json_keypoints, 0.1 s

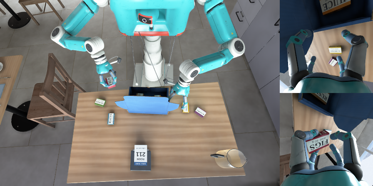R 479 -201 187, 52 24 -82, 82 -41 40, 44, tips 0 -35 123, 22 0 119, 0 22 120, -36 0 123. L 525 165 106, 34 -15 -93, -82 -52 -22, 98, tips 0 56 123, 55 0 123, 0 -55 123, -56 0 124. Base. Camera 860 60 918, -41 -12 -90, -9 99 -9
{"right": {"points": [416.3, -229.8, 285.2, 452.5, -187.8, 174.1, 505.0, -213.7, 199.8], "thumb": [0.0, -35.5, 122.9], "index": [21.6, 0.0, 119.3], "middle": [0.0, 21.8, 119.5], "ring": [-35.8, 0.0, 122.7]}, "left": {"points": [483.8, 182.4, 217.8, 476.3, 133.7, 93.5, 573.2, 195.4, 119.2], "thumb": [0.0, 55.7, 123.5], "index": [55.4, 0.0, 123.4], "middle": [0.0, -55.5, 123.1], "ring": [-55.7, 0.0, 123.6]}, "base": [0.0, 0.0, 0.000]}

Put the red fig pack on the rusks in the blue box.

{"right": {"points": [416.0, -229.8, 285.5, 458.2, -190.8, 177.3, 498.8, -210.9, 197.2], "thumb": [0.0, -24.9, 119.9], "index": [21.4, 0.0, 119.5], "middle": [0.0, 21.7, 119.6], "ring": [-20.9, -2.0, 118.7]}, "left": {"points": [491.3, 237.7, 205.3, 486.4, 186.9, 81.5, 589.0, 237.5, 113.8], "thumb": [0.0, 56.6, 123.4], "index": [55.7, 0.0, 123.4], "middle": [0.0, -55.9, 123.1], "ring": [-55.8, 0.0, 123.3]}, "base": [0.1, 0.0, 0.000]}
